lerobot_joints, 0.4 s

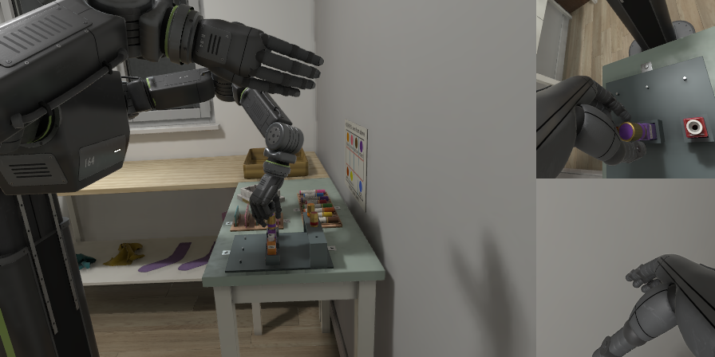R joints 61 71 -33 134 -132 72 -32, 522 -241 435, 72 66 -20, 60 -74 -29, 81, tips 13 -10 103, 18 89 104, 3 90 105, -11 90 102, -24 88 86. L joints 101 18 -126 87 127 -61 -100, 472 66 83, 24 15 -96, 83 48 29, 18, tips 13 -18 105, 13 -60 106, 6 -37 60, -8 -34 53, -18 -34 48. Torso joints 709. Base. Camera 508 -695 398, -4 96 -27, 100 3 -6
{"right_j1.pos": 60.6, "right_j2.pos": 70.7, "right_j3.pos": -32.8, "right_j4.pos": 133.8, "right_j5.pos": -132.0, "right_j6.pos": 72.1, "right_j7.pos": -32.1, "right_grip.pos": 100, "right_thumb_x.pos": 12.5, "right_thumb_y.pos": -10.4, "right_thumb_z.pos": 103.3, "right_index_x.pos": 17.8, "right_index_y.pos": 89.0, "right_index_z.pos": 104.3, "right_middle_x.pos": 3.3, "right_middle_y.pos": 89.6, "right_middle_z.pos": 105.3, "right_ring_x.pos": -10.6, "right_ring_y.pos": 89.9, "right_ring_z.pos": 102.2, "right_little_x.pos": -23.6, "right_little_y.pos": 87.9, "right_little_z.pos": 85.8, "left_j1.pos": 101.1, "left_j2.pos": 18.4, "left_j3.pos": -125.6, "left_j4.pos": 86.9, "left_j5.pos": 127.3, "left_j6.pos": -61.4, "left_j7.pos": -100.1, "left_grip.pos": 22, "left_thumb_x.pos": 12.7, "left_thumb_y.pos": -18.3, "left_thumb_z.pos": 104.8, "left_index_x.pos": 12.8, "left_index_y.pos": -60.2, "left_index_z.pos": 105.7, "left_middle_x.pos": 5.6, "left_middle_y.pos": -36.8, "left_middle_z.pos": 60.1, "left_ring_x.pos": -8.1, "left_ring_y.pos": -34.1, "left_ring_z.pos": 53.1, "left_little_x.pos": -18.4, "left_little_y.pos": -33.8, "left_little_z.pos": 47.7, "t1.pos": 709.4, "forward.pos": 0.0, "left.pos": 0.0, "turn_left.pos": 0.0}

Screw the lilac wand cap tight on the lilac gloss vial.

{"right_j1.pos": 60.6, "right_j2.pos": 70.7, "right_j3.pos": -32.8, "right_j4.pos": 133.8, "right_j5.pos": -132.1, "right_j6.pos": 72.1, "right_j7.pos": -32.1, "right_grip.pos": 100, "right_thumb_x.pos": 12.5, "right_thumb_y.pos": -10.3, "right_thumb_z.pos": 103.3, "right_index_x.pos": 17.8, "right_index_y.pos": 89.0, "right_index_z.pos": 104.3, "right_middle_x.pos": 3.3, "right_middle_y.pos": 89.6, "right_middle_z.pos": 105.3, "right_ring_x.pos": -10.6, "right_ring_y.pos": 89.9, "right_ring_z.pos": 102.2, "right_little_x.pos": -23.6, "right_little_y.pos": 87.8, "right_little_z.pos": 85.8, "left_j1.pos": 105.5, "left_j2.pos": 24.4, "left_j3.pos": -130.2, "left_j4.pos": 98.2, "left_j5.pos": 114.5, "left_j6.pos": -37.6, "left_j7.pos": -33.1, "left_grip.pos": 22, "left_thumb_x.pos": 12.8, "left_thumb_y.pos": -18.0, "left_thumb_z.pos": 104.8, "left_index_x.pos": 12.8, "left_index_y.pos": -60.1, "left_index_z.pos": 105.9, "left_middle_x.pos": 5.6, "left_middle_y.pos": -36.9, "left_middle_z.pos": 61.7, "left_ring_x.pos": -8.1, "left_ring_y.pos": -34.1, "left_ring_z.pos": 55.1, "left_little_x.pos": -17.5, "left_little_y.pos": -32.7, "left_little_z.pos": 50.3, "t1.pos": 709.3, "forward.pos": -0.1, "left.pos": 0.1, "turn_left.pos": 0.0}
